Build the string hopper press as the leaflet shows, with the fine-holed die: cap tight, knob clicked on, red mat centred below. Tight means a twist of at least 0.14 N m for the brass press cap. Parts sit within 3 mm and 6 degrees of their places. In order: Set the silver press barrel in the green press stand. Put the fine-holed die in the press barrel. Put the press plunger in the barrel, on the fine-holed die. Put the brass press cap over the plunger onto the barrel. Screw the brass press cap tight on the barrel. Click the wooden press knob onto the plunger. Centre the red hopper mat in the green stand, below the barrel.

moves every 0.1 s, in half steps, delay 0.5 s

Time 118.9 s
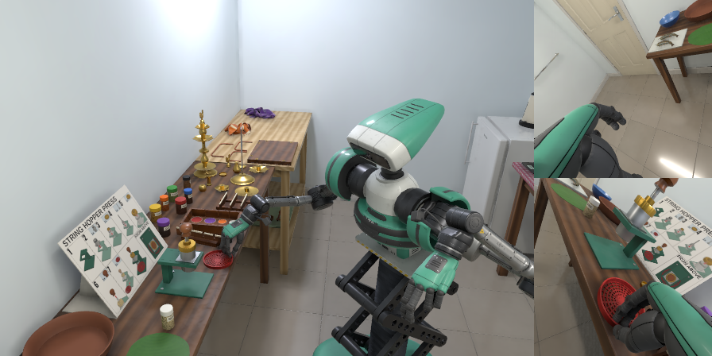C524 R466736608485598491414482452000t515539624i523553625m506554625r490540563l479540557e558710676 L588668450500600500575500566077t515499624i524407626m506407626r490459566l479460559e674670473

R501428496r500501497l500501498
R501426490500504500500
R503422479499508502500
R507424461499514502500m499495498r499501498l500501498
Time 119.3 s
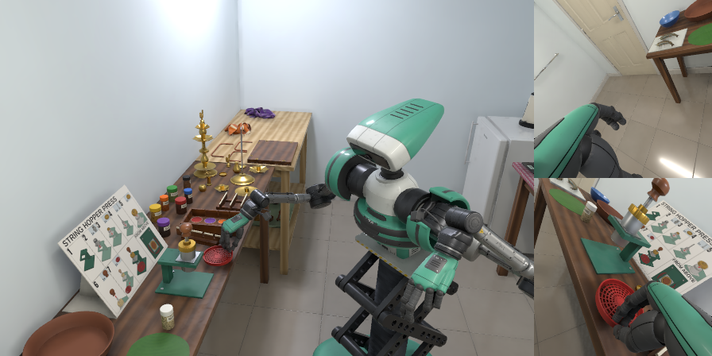C524 R465727608484598492414482452000t515539624i524552625m507554625r490540560l479540555e555708677 L587668450500600500575500566077t515499624i524407626m506407626r490459566l479460559e674670473

R510428440497522503500
R513438424497530503500
R516450411498536506500r500502499
R517454404498538506500
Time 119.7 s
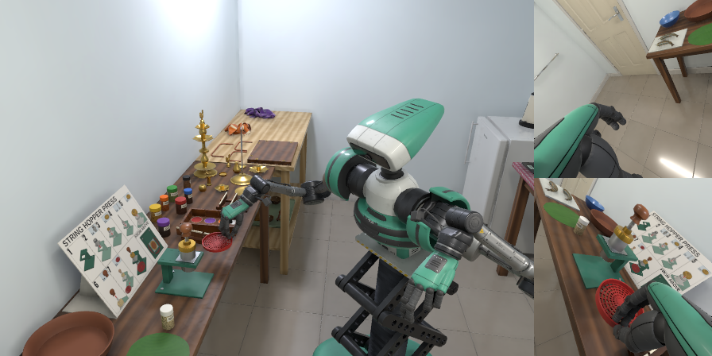C524 R466709604483598492412481455000t515539624i524552625m507554625r490541558l479541553e547704677 L587668450500600500575500566077t515499624i524407626m506407626r490459566l479460559e674670473

R520454398498538506500
R520460404499536507500
R517474425500526506500
R513486445499518504500e462462446
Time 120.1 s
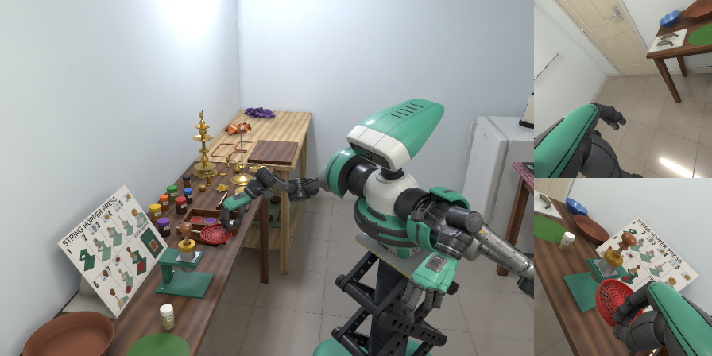C524 R468698590480598495406479474000t515539624i524552625m506554625r490542556l478542551e529698668 L588668450500600500575500566077t515499624i524407626m506407626r490459566l479460559e674670473

R509492453499514504500e447406491
R507494458500516503500e443372501
R505512464499518502500e463394491
R505554467499516502500e486458480
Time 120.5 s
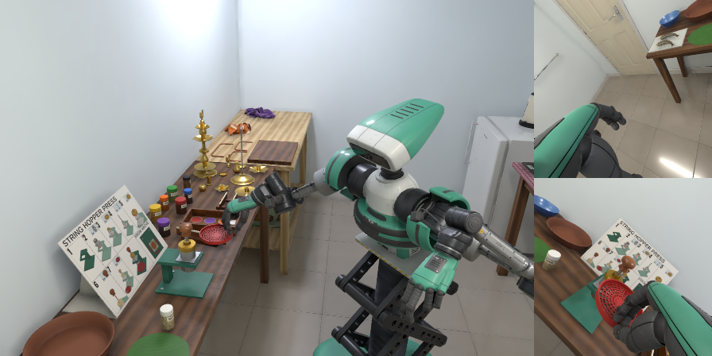C524 R472690571474597500403474499000t515539624i524552625m506554625r490543556l478542551e515698641 L587668450500600500575500566077t515499624i524407626m506407626r490459566l479460559e674670473

R506590471500512500500e500510479
R503608484e508534491
R498610496e513540506
R499606502e514540512
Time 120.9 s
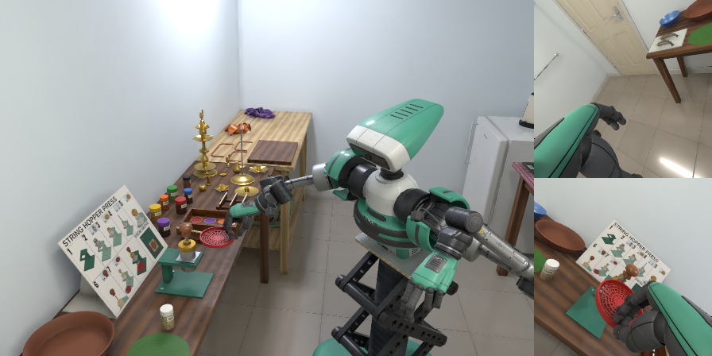C524 R473690562472596504405472512000t514539624i524552625m506554625r490543556l478542551e505676638 L587668450500600500575500566077t515499624i524407626m506407626r490459566l479460559e673670473

R502594501e513534509
R502570501e510524504
R500544500
hold
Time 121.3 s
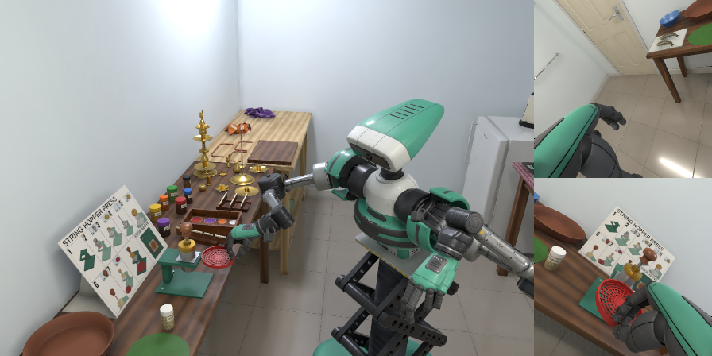C524 R473715558472596505406472517000t514539624i524552625m506554625r490543556l478542551e506681636 L587668450500600500575500566077t515499624i524407626m506407626r490459566l479460559e673670473

R500504500
R500498500
hold
R495500503
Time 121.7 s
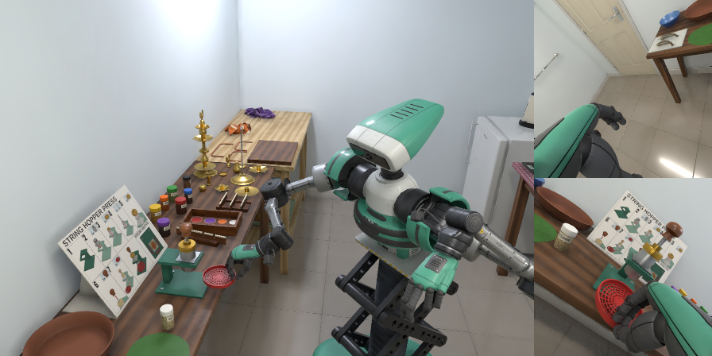C524 R474728558472596505406472517000t514539624i524552625m506554625r490543556l478542551e508687637 L587668450500600500575500566077t515499624i524407626m506407626r490459566l479460559e673670473

R481506507
R465512512498500499500
R456516514497500497500
R451516513
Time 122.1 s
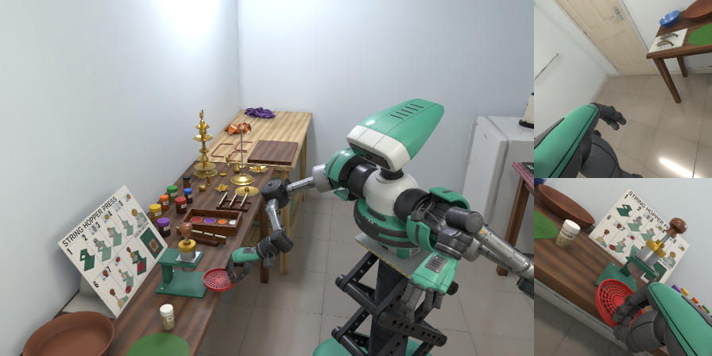C524 R474728558472596505405472517000t514539624i524552625m506554625r490543556l478542551e508687637 L587668450500600500575500566077t515499624i524407626m506407626r490459566l479460559e673670473

R450512512498498499500
R451508511
R452506509500500500500
R457506507
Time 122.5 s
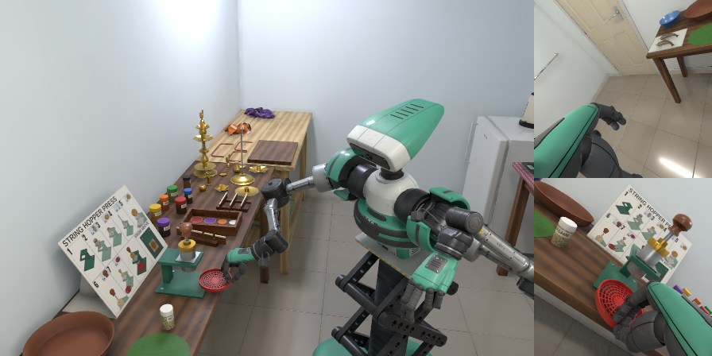C524 R467731560473596504405473517000t514539624i524552625m506554625r490543556l478542551e508687639 L587668450500600500575500566077t515499624i524407626m506407626r490459566l479460559e673670473

R465508507
R478508504
R490504502
hold
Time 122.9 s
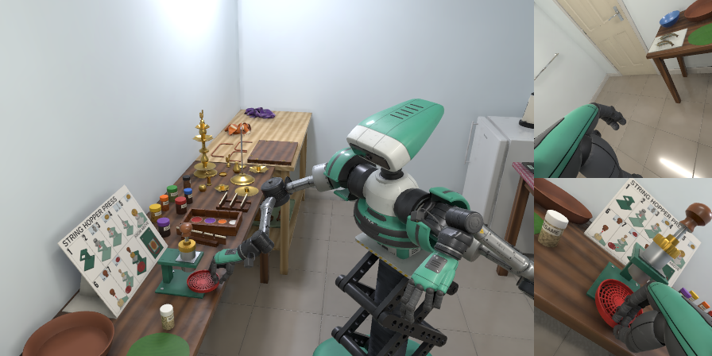C524 R456733563474597504405474517000t514539624i524552625m506554625r490543556l478542551e508686641 L587668450500600500575500566077t515499624i524407626m506407626r490459566l479460559e673670473

hold
hold
hold
R500502500e497494500
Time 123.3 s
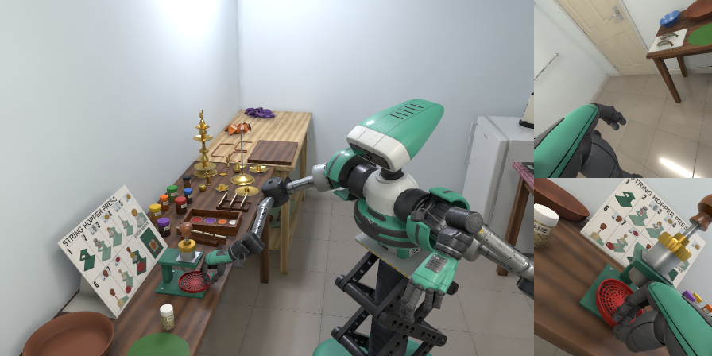C524 R451735564474597504405474517000t514539624i524552625m506554625r490543556l478542551e508686641 L587668450500600500575500566077t515499624i524407626m506407626r490459566l479460559e673670473

R498504499
Rt503510497i498494498
hold
hold
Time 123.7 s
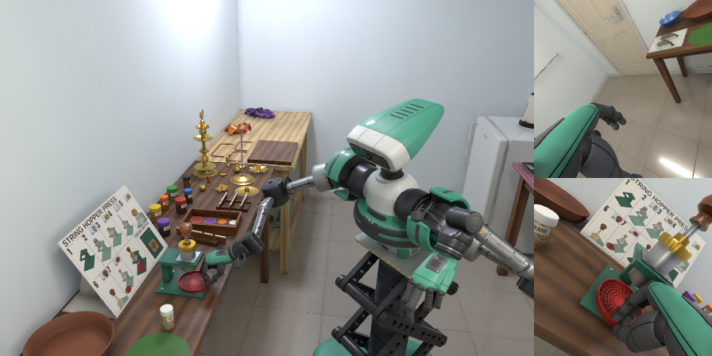C524 R451735564474596504405474517000t514539624i524552625m506554625r490543556l478542551e508686641 L587668450500600500575500566077t515499624i524407626m506407626r490459566l479460559e673670473

Rt501506498i499497499m500497499
Rt500501500i500499500m500499500
Rt500499500i500501500m500501500
Rt500499500i500502500m500502500
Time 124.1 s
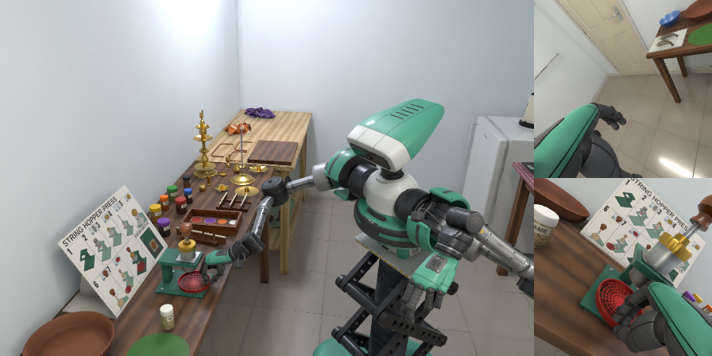C524 R451735563474596504405474517000t515539624i523552625m506554625r490543556l478542551e508686640 L588668450500600500575500566077t515499624i524407626m506407626r490459566l479460559e673670473

Rt500498500i500502500m500503500
Rt500498500i500503500m500503500
Rt500496500i500504500m500505501
Rt500498500m500505501
R499500502i500503500m500505501
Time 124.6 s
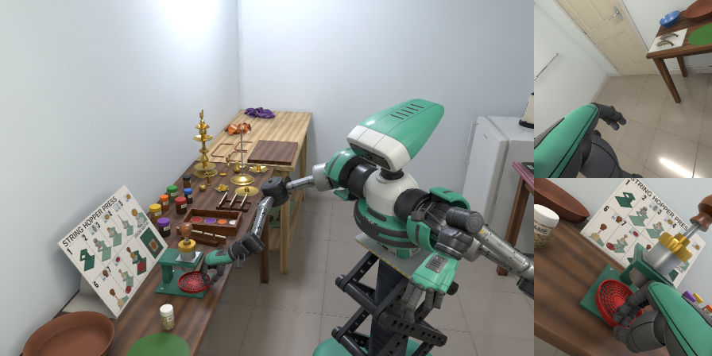C524 R451735563474596504405474517003t514537624i523554626m506555625r490543556l478542551e508686640 L588668450500600500575500566077t515499624i524407626m506407626r490459566l479460559e673670473

Ri500501500m500504500
R500498500500500503500
R504496498502500510500m500500499
R507496498504500520500t501500500i500502500m500498500r500499502l501498502
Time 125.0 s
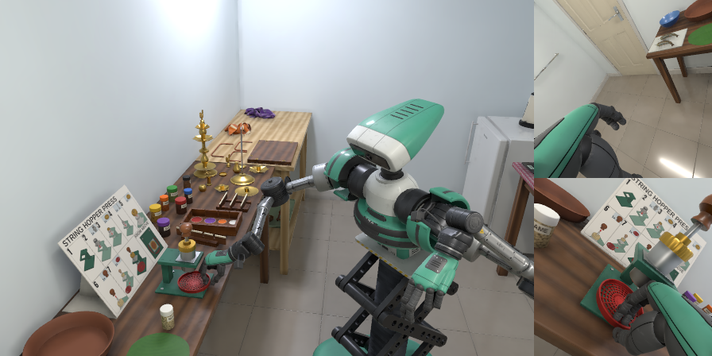C524 R451735563474596504405474517010t514534624i524558626m506560625r490543556l478542551e508686640 L588668450500600500575500566077t515499624i524407626m506407626r490459566l479460559e673670473

R508496497505500528500r500498506l500498505
R510494495505500534500t501499500r500498504l500499504
R511494494507500535500r500497504l500499503
R510496495508502531500r500499505
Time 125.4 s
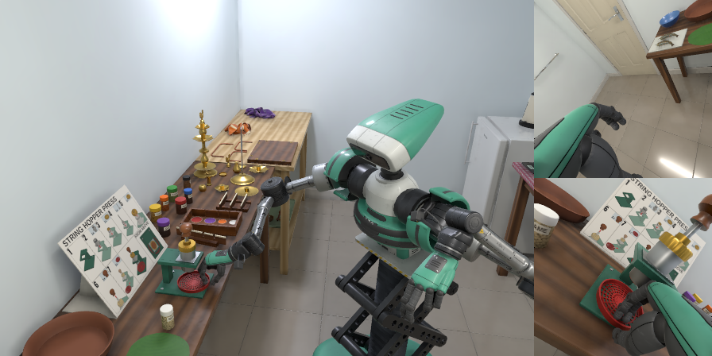C524 R451735563469595505406469516012t514534624i523559626m506562625r490543556l478542551e508686640 L587668450500600500575500566077t515499624i524407626m506407626r490459566l479460559e673670473

R507496495506502524500l500500502
R504496498503500515500l501500502
Rr500500502
R502500501500500503500l501500502
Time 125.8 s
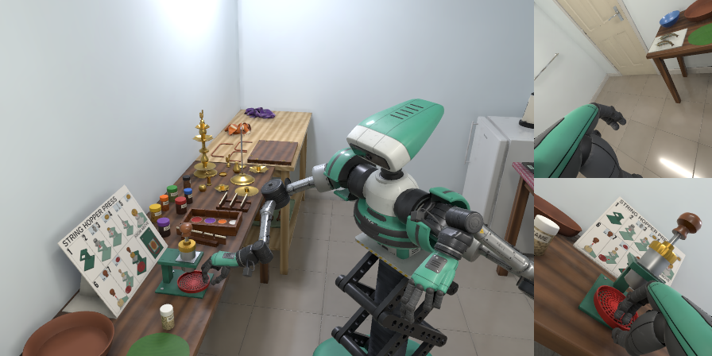C524 R452733562447584509417446514012t515533624i524560626m506561625r490540561l478539556e509689638 L587668450500600500575500566077t515499624i524407626m506407626r490459566l479460559e673670473

Rr500500501
Rl500500502
R497500500l500500501
R493500502
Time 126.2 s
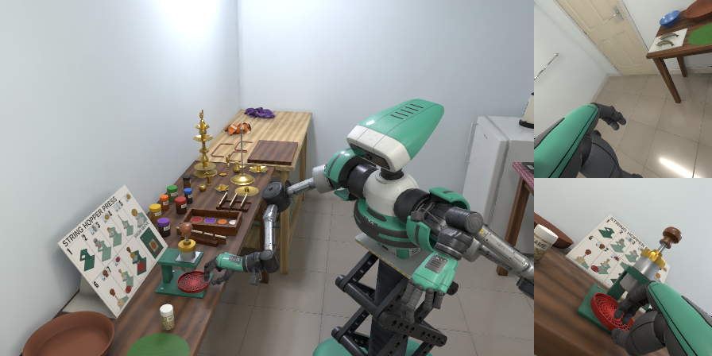C524 R453733562439579511422439513013t515533624i524561626m506561625r490540566l479539558e509690637 L587668450500600500575500566077t515499624i524407626m506407626r490459566l479460559e673670473

R490500505
R490500505
R489500504
R487500502
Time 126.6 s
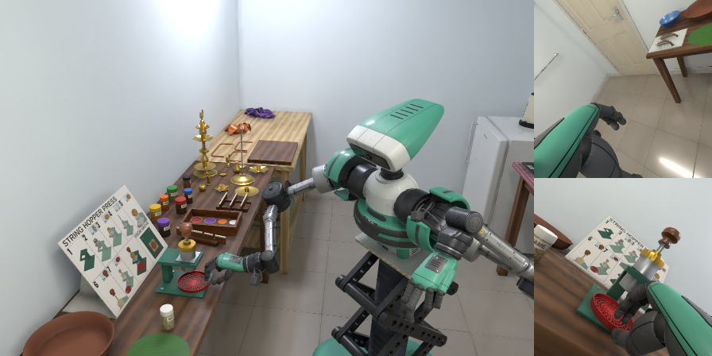C524 R452733562439578511423438513013t515533624i524561626m506561625r490540566l479539560e509690636 L587668450500600500575500566077t515499624i524407626m506407626r490459566l479460559e673670473

R489498501
R490498502
R493498502
R494500500
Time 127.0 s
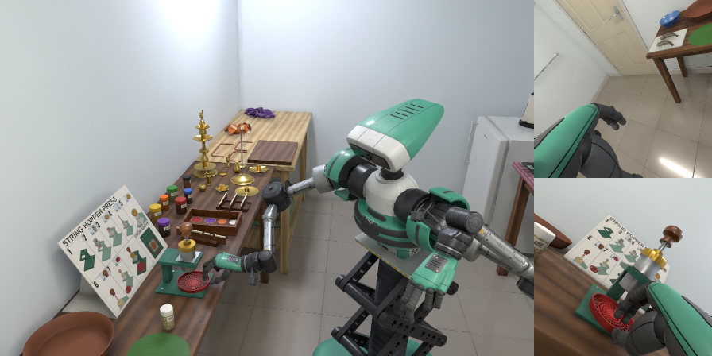C524 R450733563439579511423438513013t515533624i524561626m506561625r490540566l479539560e509690637 L587668450500600500575500566077t515499624i524407626m506407626r490459566l479460559e673670473

hold
hold
hold
R503498497e497492497
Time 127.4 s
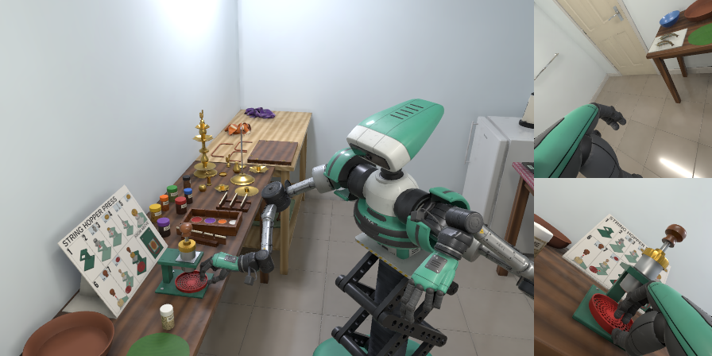C524 R448733563439579511423438513013t515533624i524561626m506561625r490540566l479539560e509690637 L587668450500600500575500566077t515499624i524407626m506407626r490459566l479460559e673670473

R505498494
R501498496
R497500500
R493500502
hold
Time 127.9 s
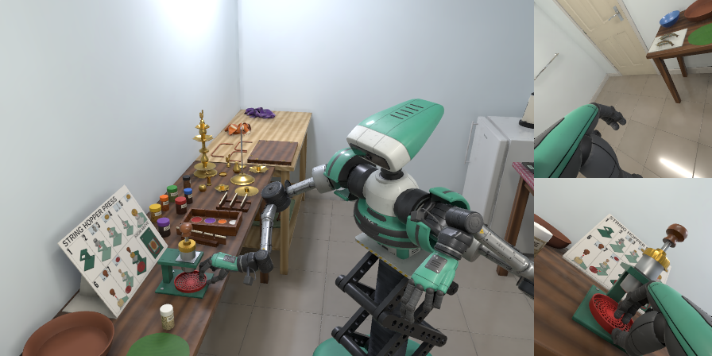C524 R448733563439579511423438513013t515533624i524561626m506561625r490540566l479539560e509689636 L587668450500600500575500566077t515499624i524407626m506407626r490459566l479460559e673670473

hold
hold
hold
R521492497498500499500t500497500i500503500m500503500
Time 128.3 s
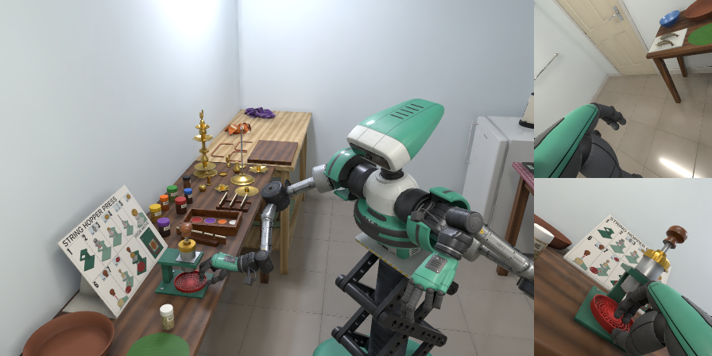C524 R448733562439579511423438513013t515533624i524561626m506561625r490540566l479539560e509689636 L587668450500600500575500566077t515499624i524407626m506407626r490459566l479460559e674670473

R542484494500500494500t500492500i500508500m500508500
R552464492497500485500t500487500i500514500m500514500
R552446492495500475500t500483500i500517500m500517500
R549434492495500466500t500482500i500518500m500518500
R546432492495500464500t500481500i500518500m500518500e487470502
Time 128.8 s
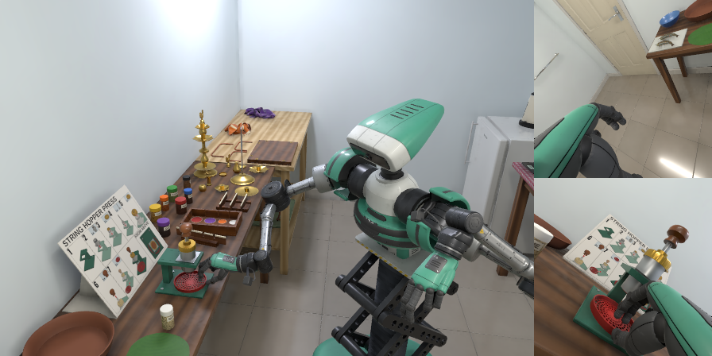C524 R449732562439579510422438514014t515532624i524561626m506561625r490540566l479539560e509689636 L587668450500600500575500566077t515499624i524407626m506407626r490459566l479460559e674670473

R545432491495500464500t500484500i500515500m500515500
R541436493495500466500
R534450495495500475500
R522466496497500482500
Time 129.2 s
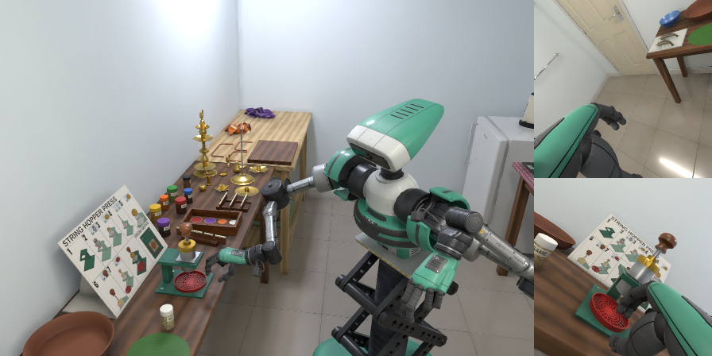C524 R459724561450586508415450515044t515518624i524577626m506577625r490540566l479539560e508686638 L588668450500600500575500566077t515499624i524407626m506407626r490459566l479460559e674670473

R510482498
R503494500
hold
hold
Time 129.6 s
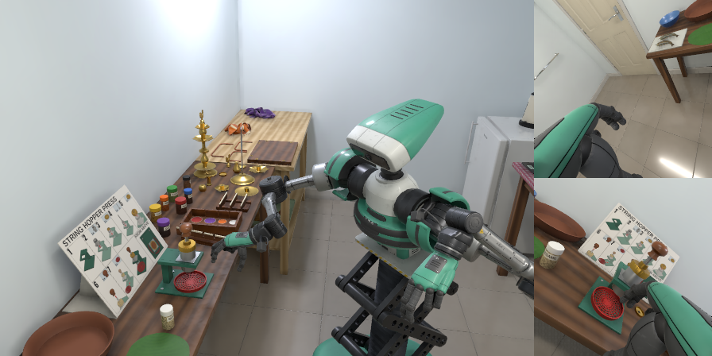C524 R469711559473596504405473517079t515500625i524594626m506594625r490540566l479539560e506682637 L587668450500600500575500566077t515499624i524407626m506407626r490459566l479460559e673670473

hold
hold
hold
hold
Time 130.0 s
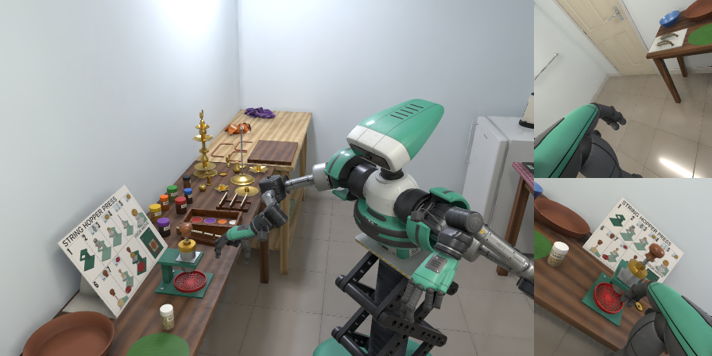C524 R472708558479598504404479517080t515499624i524594626m506594625r490540566l479539560e506681637 L587668450500600500575500566077t515499624i524407626m506407626r490459566l479460559e673670473

hold
hold
hold
hold
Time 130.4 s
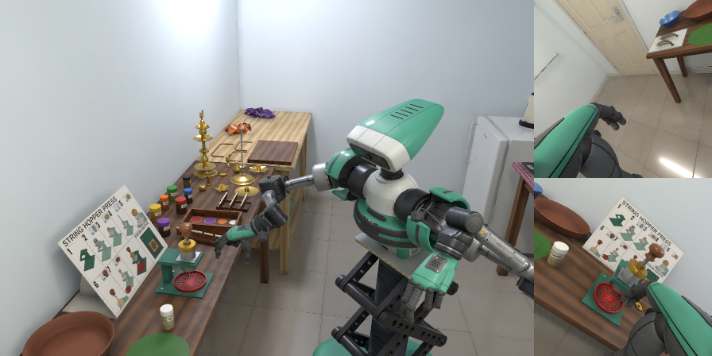C524 R472708558479598504404479517080t515499624i524594626m506594625r490540566l479539560e506681637 L587668450500600500575500566077t515499624i524407626m506407626r490459566l479460559e673670473

hold
hold
hold
hold
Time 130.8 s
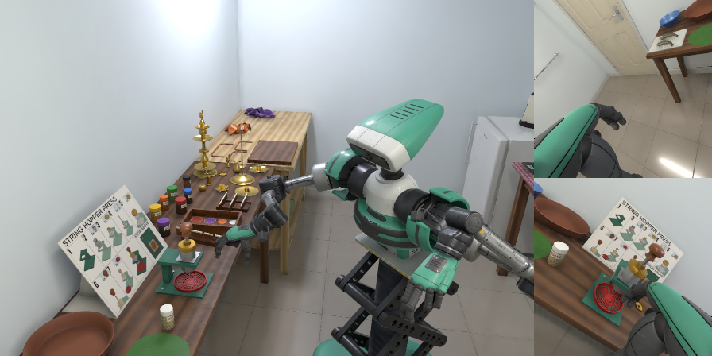C524 R472708558479598504404479517080t515499624i524594626m506594625r490540566l479539560e506681637 L587668450500600500575500566077t515499624i524407626m506407626r490459566l479460559e673670473

done
